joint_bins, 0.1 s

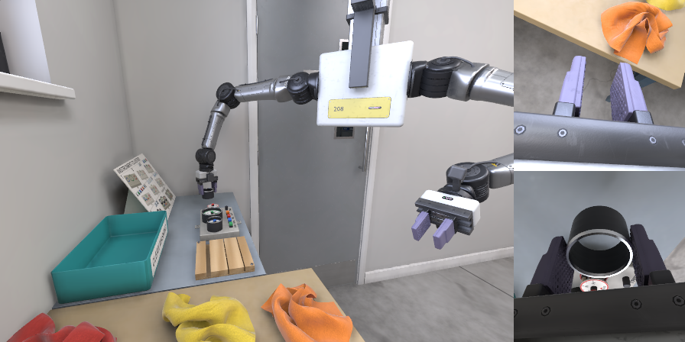R joints 32 93 -93 92 92 -28 -69, 198 -649 943, 0 0 -100, -92 40 0, 58. L joints 58 59 -101 118 -17 -35 89, 481 205 1054, 75 -43 -50, -50 -87 0, 29. Torso joints 554. Base. Camera 1034 122 1292, -84 -49 -22, -50 87 -1

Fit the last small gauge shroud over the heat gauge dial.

131 126 134 138 113 117 147 132 128 128 128 128 128 128 128 78 128 128 128 128
